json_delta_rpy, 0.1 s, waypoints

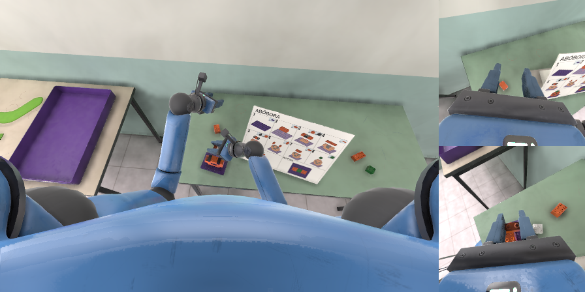R 419 33 151, 34 71 -62, 90 -44 -1, 31. L 574 18 296, 61 -46 -64, -60 -80 0, 46. Base. Camera 90 0 891, 41 0 -91, 0 -100 0

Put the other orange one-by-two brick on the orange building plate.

{"right": {"position": {"x": -11.2, "y": 41.5, "z": -43.9}, "rotation": {"roll": 0.0, "pitch": -0.5, "yaw": 7.1}, "grip": 0.00}, "left": {"position": {"x": -0.4, "y": 0.1, "z": -0.9}, "rotation": {"roll": 0.0, "pitch": -0.2, "yaw": -0.4}}, "base": {"forward": 0.1, "left": 0.0, "turn_left": 0.0}}
